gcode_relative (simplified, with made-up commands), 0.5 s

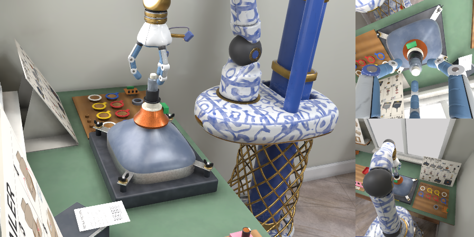R 448 154 294, 0 0 -100, 76 65 0, 61, tips 0 -39 147, 33 19 146, -34 20 147. Base. Camera 819 1152 711, -37 -81 -46, -92 38 8

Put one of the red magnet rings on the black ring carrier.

G91 G1 X-0.7 Y-56.7 Z29.5 A0.2 B-0.4 C13.8 S60.5
